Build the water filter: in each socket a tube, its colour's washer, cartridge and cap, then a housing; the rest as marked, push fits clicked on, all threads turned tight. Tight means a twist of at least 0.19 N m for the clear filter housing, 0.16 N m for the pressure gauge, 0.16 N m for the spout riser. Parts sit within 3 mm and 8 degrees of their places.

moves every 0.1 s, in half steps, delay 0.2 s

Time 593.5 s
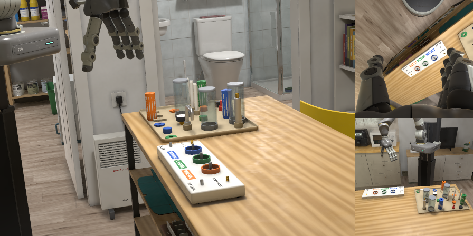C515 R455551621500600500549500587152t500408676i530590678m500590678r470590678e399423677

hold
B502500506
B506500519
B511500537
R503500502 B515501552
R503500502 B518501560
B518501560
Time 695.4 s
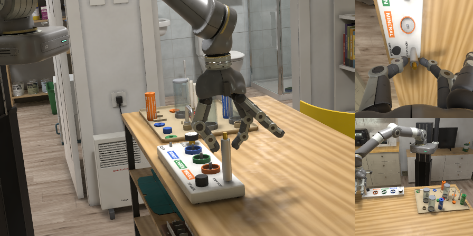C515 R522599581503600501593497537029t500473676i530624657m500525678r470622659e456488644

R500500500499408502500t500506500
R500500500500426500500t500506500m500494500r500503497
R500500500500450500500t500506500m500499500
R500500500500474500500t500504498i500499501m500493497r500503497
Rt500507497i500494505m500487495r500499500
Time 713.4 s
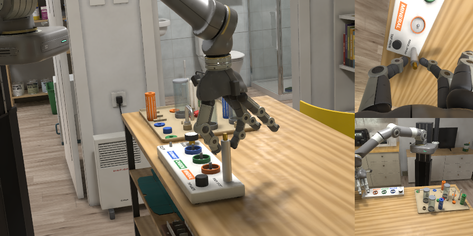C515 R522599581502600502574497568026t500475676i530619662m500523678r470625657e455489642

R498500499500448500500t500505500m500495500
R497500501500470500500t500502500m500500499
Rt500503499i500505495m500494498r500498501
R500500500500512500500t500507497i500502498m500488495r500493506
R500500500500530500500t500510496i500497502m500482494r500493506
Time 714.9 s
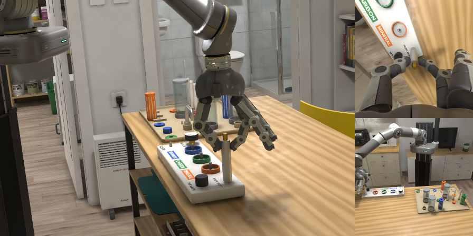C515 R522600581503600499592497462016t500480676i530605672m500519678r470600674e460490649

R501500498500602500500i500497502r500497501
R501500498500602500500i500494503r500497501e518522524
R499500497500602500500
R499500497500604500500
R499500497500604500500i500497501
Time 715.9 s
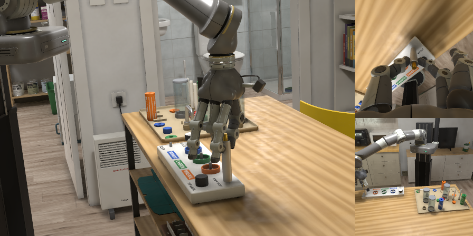C515 R522600581498600498428497431016t500479676i530596676m500518678r470594676e467501657

R498500499500596500500
R498500499500588500500t500508497i500499500m500490496e505524503
R499500497500568500500t500502499i500499500m500497499
R499500497500544500500t500499500i500501500m500501500
R497500498500522500500t500497500i500501500m500502500
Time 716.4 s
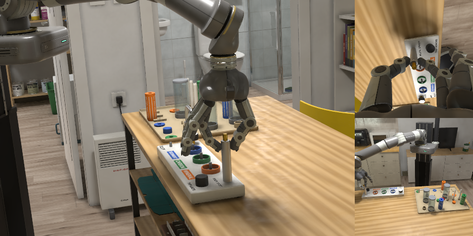C515 R523600581497600500400497509017t500479676i530594676m500519678r470594676e467506658

Rt500496500m500502500
Rt500495500i500502499m500504500r500502499
Ri500515492r500515492
Ri500519489r500520489
R500500500502496501500i500518488r500517490
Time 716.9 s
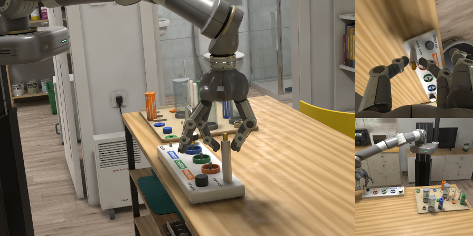C515 R522600581497600500402497518027t500474676i530600674m500524678r470598674e467506658

R500500500502480501500i500515489r500514490
R500500500500462500500i500511492r500511491
R502498501498438499500r500509493
R501498503500416500500i500502498
R499498502500404500500i500501499
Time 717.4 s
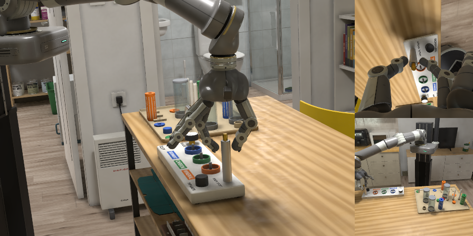C515 R522600581497600500401497489029t500473676i530624658m500525678r470622659e467505658

R498500499500400500500i500503497
R502498501500398500500
R499500502500398500500e497480498
R497500501500398500500
R500500500500396500500
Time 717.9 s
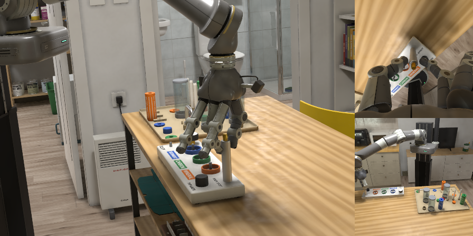C515 R522600581499600497452497412029t500473676i530622659m500525678r470624657e466499657

R500498500500396500500
R500500500500398500500
R498498499500398500500
R497500501500398500500
R498500499500398500500e488488485
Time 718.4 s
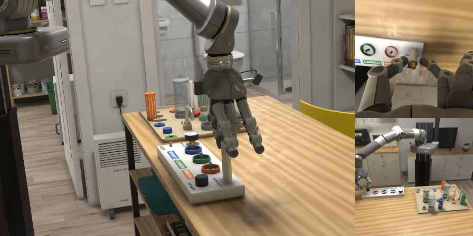C515 R522600581501600498548497412029t500473676i530622659m500525678r470624657e463492653

R500500500500398500500
R501500498500398500500
R500498500500398500500
R498498499500398500500
R500500500500398500500
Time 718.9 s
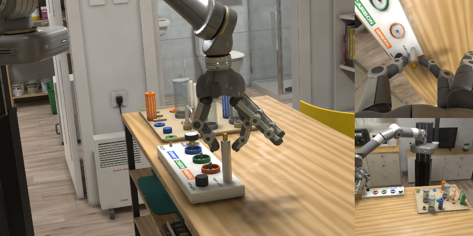C515 R522600581503600500600497492029t500473676i530622659m500525678r470624657e459489647

R500502500500398500500
R501500498500400500500t500505500i500502498m500495500
R500500500500404500500
R500500500500420500500t500505500m500495500
R500500500500444500500t500505500i500503497m500495500
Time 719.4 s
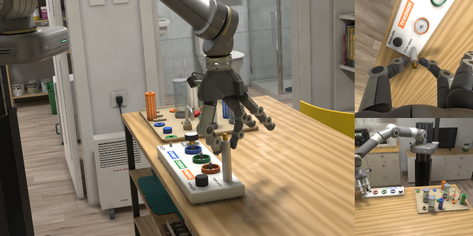C515 R522600581502600502563497578023t500476676i530622660m500521678r470624657e455490641

R500500500500466500500t500505500m500499500
Rt500501500m500498499
R498500499500508500500t500504498i500503498m500492497r500498501
R499500502500526500500t500507497i500499501m500485495r500494505
R499500502500548500500t500510496i500494505m500481493r500493506
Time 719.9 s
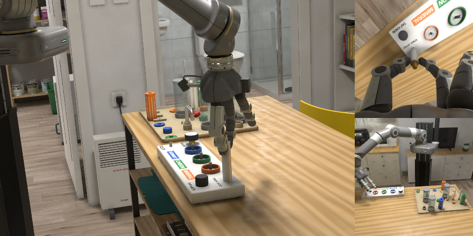C515 R522600581501600503540497591018t500479676i530621660m500521679r470624658e454491639

R498500499500574500500i500492506r500492506e512498518
R498500499500590500500t500510496i500491507r500492506
R500500500500598500500i500493505r500492506
R500500500500602500500i500492505r500492505
R500500500500604500500r500492505
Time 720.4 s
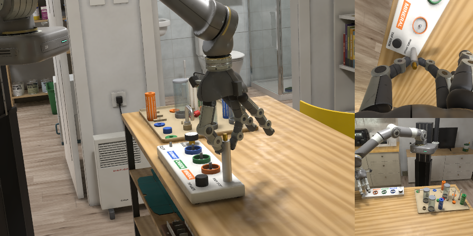C515 R522600581503600501590497543015t500480675i530612667m500519678r470612667e457490644

R500500500500604500500i500494504r500492505
R500500500500602500500i500493504r500492505
R500500500500602500500r500493504
R500500500500604500500i500498501
R501500498500604500500i500498501e519518526
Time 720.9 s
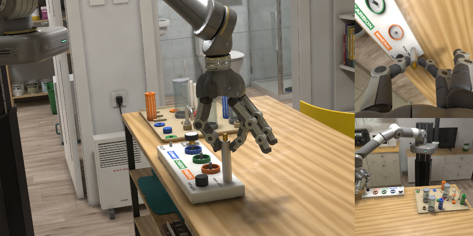C515 R522600581503600499585497447015t500480675i530601674m500518678r470600674e461490650

R501500498500602500500
R501500498500602500500
R501500498500604500500i500498501r500498500
R501500498500604500500
R501500498500602500500m500485494r500498501
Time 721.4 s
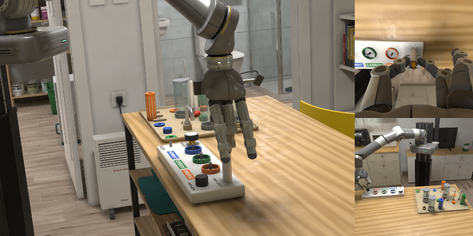C515 R522600581500600497501497400015t500479675i530600675m500518678r470597675e465496655

R501500498500602500500
R499500497500602500500
R499500497500598500500e506528509
R498500499500590500500
R498500499500568500500
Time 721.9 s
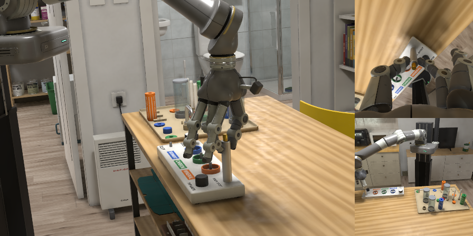C515 R522600581498600499418497443015t500479676i530599675m500518678r470596676e467502658

R498500499500544500500
R498500503500522500500
hold
hold
R498500503502502501500t500515495i500500499m500480492r500501499
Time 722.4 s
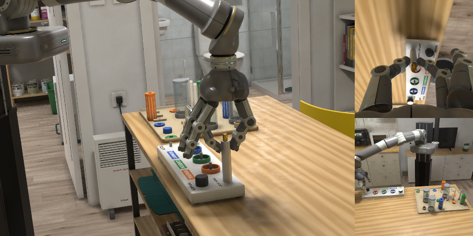C515 R522600580497600499403497477015t500479675i530599675m500517678r470596676e467505658

R498500503502506501500t500526488i500502498m500464480r500504497
R499500504500508500500t500537479i500501499m500449465r500503498
R498500506500512500500i500499501r500501500
R498498506503520499500t500536479i500497502r500498501
R497498508503528499500i500496502m500450465
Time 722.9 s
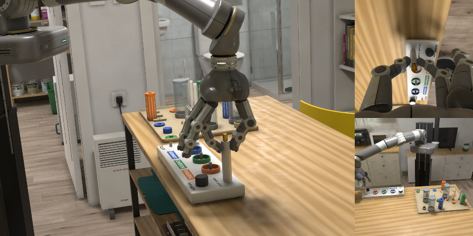C515 R522600580497600498402497483012t500481675i530599674m500516677r470598674e467505658

R497498508500534500500t500536480r500497501
R499498509500536500500
R499498509503534499500
R500498507503532499500
R501498510501520498500
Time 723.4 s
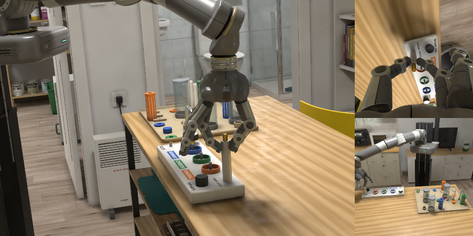C515 R522600580497600500401497513012t500481675i530595676m500516677r470595676e467507657

R501498510
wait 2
Rt500519492m500471486
Rt500499500m500499500
Rt500499500m500501500
Rt500498500m500502500
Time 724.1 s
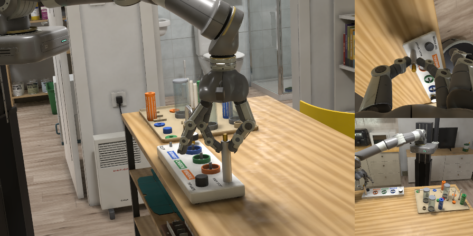C515 R522600580497600500402497521013t500481675i530595676m500516678r470595676e467507658

Rt500498499m500502499
Rt500494500i500508496m500506500r500508496
Rt500493500i500517491m500507499r500519490
Rt500496501i500517490m500505500r500520488
Ri500516489r500518488
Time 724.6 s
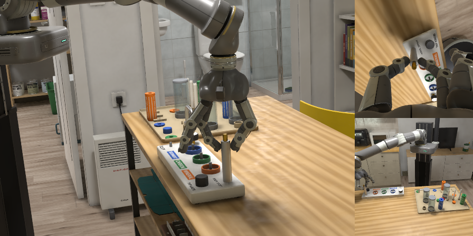C515 R522600581498600500402498521024t500475675i530600674m500523678r470599674e467506658

Ri500512491r500512491
Ri500510492r500508494
Rt500499500i500506495r500504497
Ri500504497
hold
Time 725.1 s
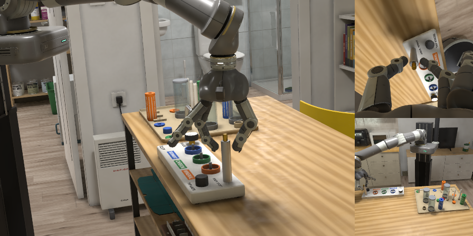C515 R522600581498600500402497521031t500472676i530622660m500526678r470623658e467506658

Rr500501499
Ri500501499
hold
hold
R500500500500486500500t500502500i500501498m500498500
R500500500500466500500t500505498i500499500m500493498r500497503
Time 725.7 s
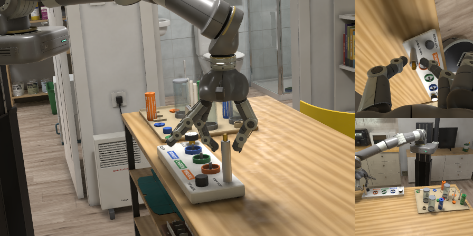C515 R522600581498600500402497521031t500471676i530623659m500526678r470624657e467506658

R500500500500446500500t500502500i500502498m500498500r500499500
R500500500500426500500t500500501i500503497m500501501r500501499
R500498500500412500500t500499501i500503497
R500498500500404500500t500499500i500503497r500505496e498484499
R499498502499400502500i500503497
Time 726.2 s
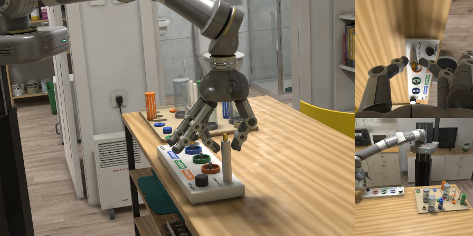C515 R522600581498600499407497464028t500473676i530619662m500524678r470622660e467503657

R502498501499398502500i500507494r500502498
R501500503500398500500
R498500499500400500500i500508493
R498498499500400500500i500503497
R499498502500400500500t500504500m500496500
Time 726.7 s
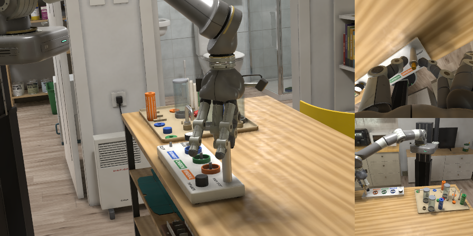C515 R522600581499600497477497403029t500473676i530624658m500524678r470625657e465497656

R499500502500408500500m500495500e493484488
R498500499500420500500t500504500m500495500
R500500500500440500500t500504500m500495500
R500498500500460500500t500504500m500495500
R498498499500480500500t500499500m500495500
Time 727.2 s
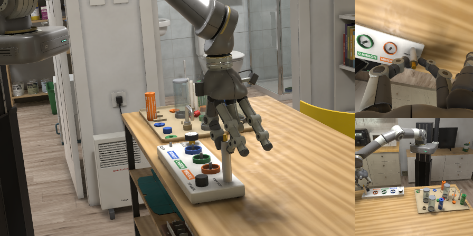C515 R522600581502600497555497416019t500477676i530625657m500519678r470625657e463492653

Rt500503499i500499501m500494498r500499501
R500500500500514500500t500507497i500493506m500488495r500494505
R500502500500532500500t500511496m500484493r500493506
R500500500500554500500i500492506r500493506
R500498500500572500500t500511497i500492506m500485494r500492506
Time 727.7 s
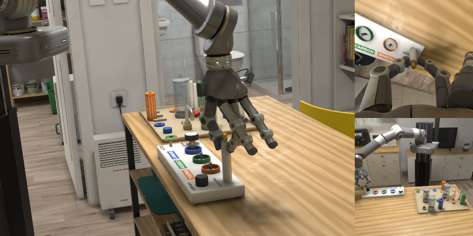C515 R522600581502600497553497415016t500478675i530620661m500517678r470620661e463492653

R502500501500586500500i500492506r500492506
R502500501500594500500i500492505r500492506
R506500502500598500500i500492505r500492505
R509500501500600500500t500511496i500492505r500492505e510530511
R506500499500598500500t500512496i500492505e507530512
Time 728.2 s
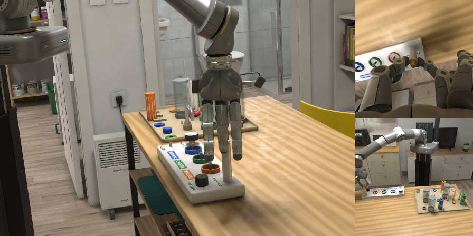C515 R522600581499600497474497404015t500478676i530608669m500516678r470609669e465497656

R503500499499596497500t500511496i500492505r500494503
R500502500500590500500
R499502502500580500500
R500500500500562500500i500499500r500496502
R500500500500542500500
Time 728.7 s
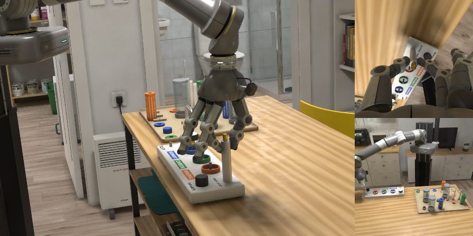C515 R522600581497600498409497458015t500479676i530598676m500517678r470600674e467503658

R500500500500520500500
Ri500498500r500497501
hold
hold
R501500503501504498500t500519492i500503499m500471486r500504498
R501500503501506498500t500531484i500505498m500455471
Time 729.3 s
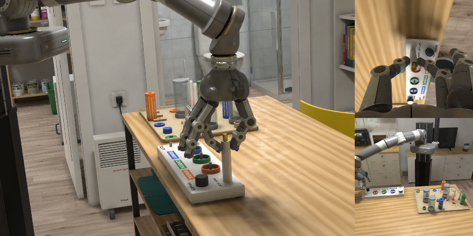C515 R522600580497600499403497476015t500479676i530595676m500517678r470595676e467505657

R499500502500508500500t500536480i500502499m500448464r500502499
R501500503500512500500t500536480i500498501m500448464r500499501
R499500504500520500500r500497501
R499498504500528500500i500497501
R500498507500534500500i500498501r500498501
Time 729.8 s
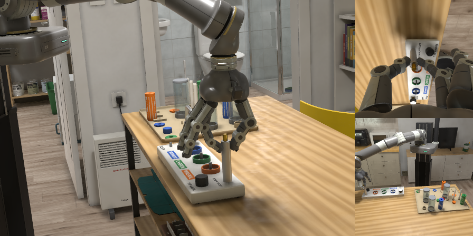C515 R522600580497600499401497485012t500480675i530598675m500516677r470598675e467505657

R500498507501536498500
R502498508503534499500
R502498508503530499500
R503498509501518498500
R504498512500508500500
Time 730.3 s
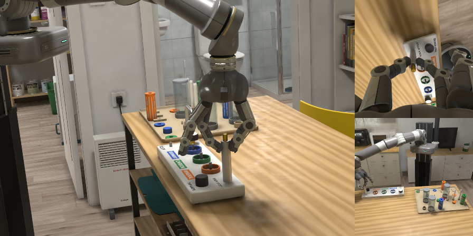C515 R522600579497600500401497516011t500481674i530595676m500514677r470595676e467507656

R503498514t500531483i500499500m500462472r500499500
hold
Rt500493503i500530481m500506506r500530480
Rt500490503i500525485m500519506r500524486
Rt500486503i500520486m500523505r500519487
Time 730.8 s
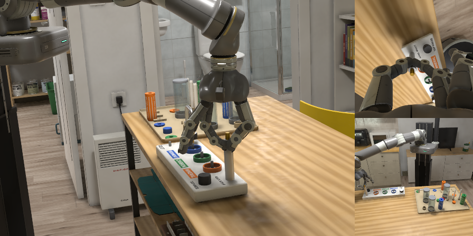C515 R522600580497600500403497522000t500486673i530595676m500502673r470595676e467507657

Rt500489501i500506495m500521502r500509492
Rt500491500i500510492m500510500
Rt500496500i500508492m500503500r500504497
Rt500499500i500504496
Rt500501500i500503497r500501500
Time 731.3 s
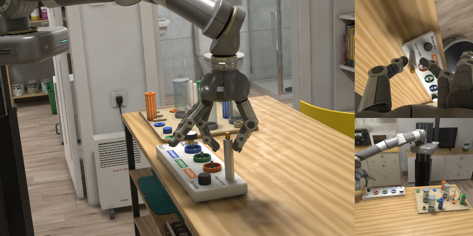C515 R523600581497600500402497522032t500471676i530623659m500526678r470623657e467507658

Ri500503497
Ri500503497
Rt500501500
hold
Ri500503497
hold
